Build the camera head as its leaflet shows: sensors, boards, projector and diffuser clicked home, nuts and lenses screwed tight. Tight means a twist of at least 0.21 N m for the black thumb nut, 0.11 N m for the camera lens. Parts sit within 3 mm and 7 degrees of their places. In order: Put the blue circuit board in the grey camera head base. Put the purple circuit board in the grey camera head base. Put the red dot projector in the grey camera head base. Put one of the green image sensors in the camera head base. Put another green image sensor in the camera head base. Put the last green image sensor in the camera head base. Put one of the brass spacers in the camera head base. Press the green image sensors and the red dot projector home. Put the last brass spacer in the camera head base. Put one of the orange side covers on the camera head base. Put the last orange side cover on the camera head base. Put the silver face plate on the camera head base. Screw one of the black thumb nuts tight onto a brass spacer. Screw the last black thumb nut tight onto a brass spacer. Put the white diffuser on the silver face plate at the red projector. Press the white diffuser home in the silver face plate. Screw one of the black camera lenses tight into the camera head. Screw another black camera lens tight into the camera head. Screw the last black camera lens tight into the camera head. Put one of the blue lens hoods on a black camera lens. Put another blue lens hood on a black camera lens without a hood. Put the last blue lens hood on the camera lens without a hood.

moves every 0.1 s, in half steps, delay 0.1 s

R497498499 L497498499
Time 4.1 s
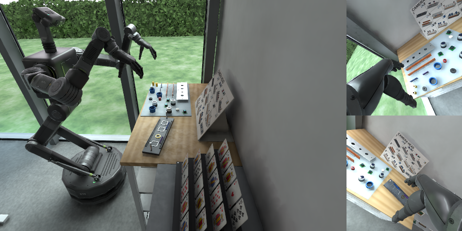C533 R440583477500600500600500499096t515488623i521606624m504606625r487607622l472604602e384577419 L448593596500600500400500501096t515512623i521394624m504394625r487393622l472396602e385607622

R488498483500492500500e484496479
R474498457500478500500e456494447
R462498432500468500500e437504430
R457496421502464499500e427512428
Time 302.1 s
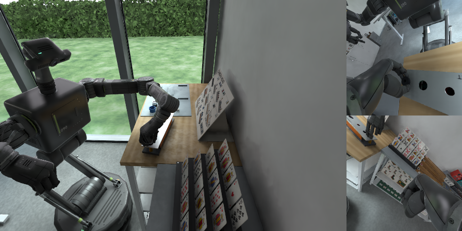C533 R398620338500600500600500499000t521544580i517548625m506543574r490540566l478539559e309602305 L466643413501600499595500533020t515472624i524438625m506436625r490457556l478459551e457602485

L499500503500540500500
L499500503502540499500
L499500503502538499500e497490460
L499500503502536499500
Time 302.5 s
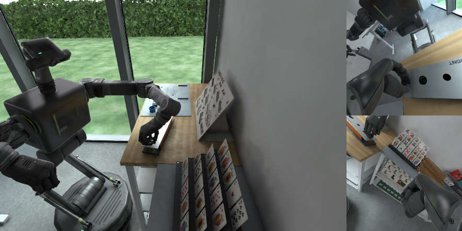C533 R398620338500600500600500499000t521544580i517548625m506543574r490540566l478539559e309602305 L466643413500600499600500506020t515472624i524438625m506436625r490457556l478459551e456602477

L497498503502524499500e496486477
hold
hold
hold
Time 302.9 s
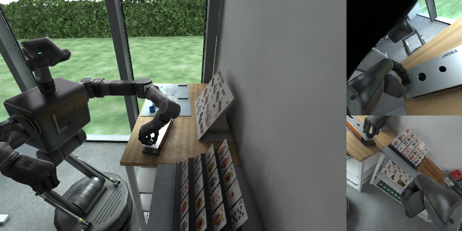C533 R398620338500600501600500499000t521544580i517548625m506543574r490540566l478539559e309602305 L466643413500600499600500492020t515472624i524438625m506437625r490457556l478459551e456600475

L498498501t501489497i499504499m500505498
L497498499502494499500t501500500i500500501m500501500
L498498501500482500500t500501500i500499500m500499500
L498498501500466500500t499501500i500498500m500498500
L499500503500436500500t499501500m500497500e505504559
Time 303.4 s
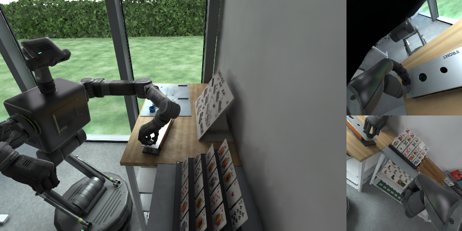C533 R398620338500600501600500499000t521544580i517548625m506543574r490540566l478539559e309602305 L466643413500600500600500500023t515474625i524437625m506436625r490457556l478459551e456601477

L499498503500406500500t500502500i500497500m500497500
L501498506500388500500t501504500i500495500m500494500r500500503l500500502e500500610
L500496504498384501500i500495500r500501503l500501503
L499496503498384501500t500501500i500496500r500502507l501502506e485484606
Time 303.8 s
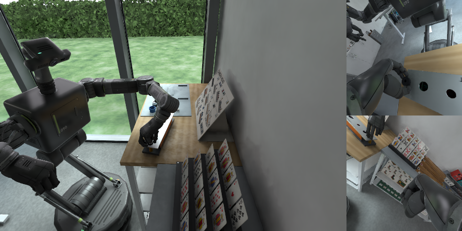C533 R398620338500600501600500499000t521544580i517548625m506543574r490540566l478539559e309602305 L466644413500600501580499559032t515478625i524432625m506431625r490458557l478459552e456601496

L499496503499386498500r500501504
L499496503497396499500l500500503e479460574
L499498503497404499500r500500502l500500502
L501498502497410499500e481442535
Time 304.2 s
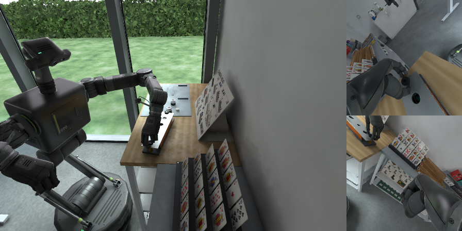C533 R398620338500600501600500499000t521544580i517548625m506543574r490540566l478539559e309602305 L466644413500600501518499598034t515478625i524429625m506429625r490459562l478460557e453594511

L498496501497414499500r500500502
L498496501498416501500r500500502l500500501
L498498501500418500500e493450485
L498498501500416500500
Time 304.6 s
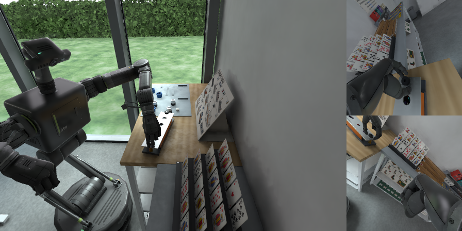C533 R398620338500600501600500499000t521544580i517548625m506543574r490540566l478539559e309602305 L466644413500600500460500592034t515478625i524429625m506429625r490459565l478461559e450583512

L499496503500414500500
L499498503500404500500e507468438
L501496502500392500500r500501501
L500498500499386498500
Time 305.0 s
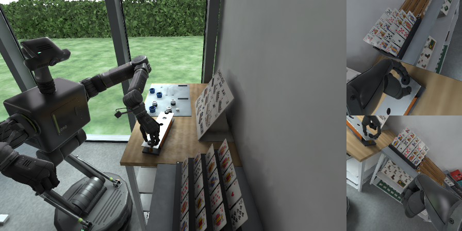C533 R398620338500600500600500499000t521544580i517548625m506543574r490540566l478539559e309602305 L466644413499600500414499552034t515478625i524429625m506429625r490459566l478461559e451577501

L500498500502382499500e504480384
L498498501502384499500
L499496503502388499500e495496392
L497498503500424500500
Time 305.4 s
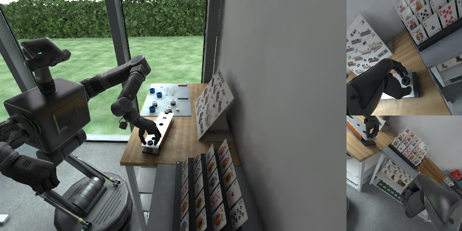C533 R398620338500600501600500499000t521544580i517548625m506543574r490540566l478539559e309602305 L466643413500600499403500474034t515478625i524429625m506429625r490460566l478461559e452574480

hold
L497500503501492502500
hold
hold
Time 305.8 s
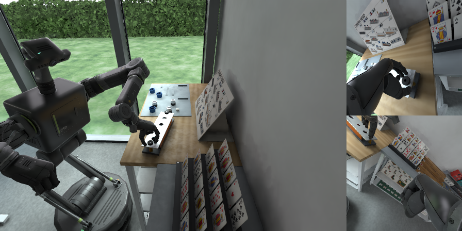C533 R398620338500600500600500499000t521544580i517548625m506543574r490540566l478539559e309602305 L466643413500600500412500452034t515478625i524429625m506429625r490460566l478461559e451575477

L498498501500504500500t500494500i499504500m500505500
L498498501500510500500i499510500m500511500
L499498503500514500500t500494500m500505500
L499498503500520500500t500494500i500502500m500501500
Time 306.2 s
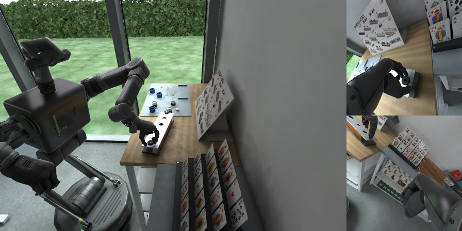C533 R398620338500600501600500499000t521544580i517548625m506543574r490540566l478539559e309602305 L466643413500600500410500456024t515473625i524435626m507435626r490460566l478461559e451575478

L496498502500532500500t500494498i500503499m500504498
L496498502500546500500t501482494i499510497m499511496r500500498l501500498
L499498503498572501500t503472489i498516495m499516493r500500497e502500567
L499498503498596501500t503471488i497517494m499517493r500500497l501500497
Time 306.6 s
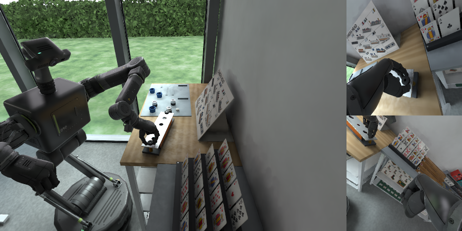C533 R398620338500600501600500499000t521544580i517548625m506543574r490540566l478539559e309602305 L466644413500600500402500480020t515470624i524436626m506435625r490460565l479461558e452575486

L499498503500610500500r500500497e496512603
L499498503500612500500t503472489r500500497l500500498
L499498503500608500500m500515494r500500497l500500498e490524590
Re498496501 L499498503498602501500t502474490i498515495m500514494r500500497l500500498e487516572
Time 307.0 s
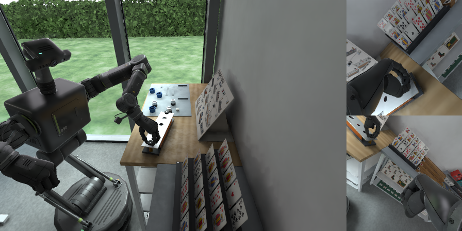C533 R398620338500600501600500499000t521544580i517548625m506543574r490540566l478539559e309602305 L466644413500600501414499552019t516470624i523436625m505437625r491460562l479460555e451578505

L498498501498592501500t501475491i498514496m500513495r500500497l500499498
L498498501498584501500t501476491i498513496l500499498
L498498501498580501500t501478492m500512495r499499498l500499498
L499498503498578501500t502479493i498511496m500511495e504526509
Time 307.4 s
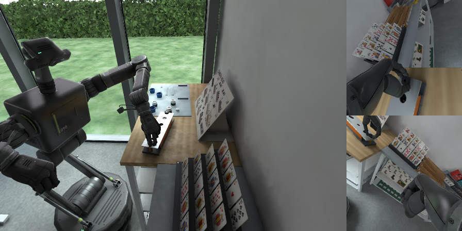C533 R398620338500600501600500499000t521544580i517548625m506543574r490540566l478539559e309602305 L466644413500600501460499592019t515471624i524437625m506436625r491460558l479459553e450583513

L499498503500578500500m500511496l500499499
L498498501499578498500t502479493r500499499l500499499
L498498501500586500500
L499498503500598500500t501478493r500498499e522548448
